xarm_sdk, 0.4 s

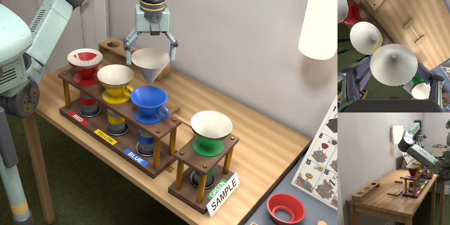R 514 -250 326, 0 0 -100, 74 -67 0, 106. Base. Camera -206 -883 906, 62 48 -62, 65 -76 6
arm.set_servo_cartesian([514.0, -249.9, 326.0, -179.8, -0.2, 48.1])
arm.set_gripper_position(754)
base.move(0.0, 0.0, 0.0)

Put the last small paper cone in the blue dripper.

arm.set_servo_cartesian([480.1, -277.9, 288.4, -179.8, 0.1, 48.1])
arm.set_gripper_position(733)
base.move(0.0, -0.1, 0.0)
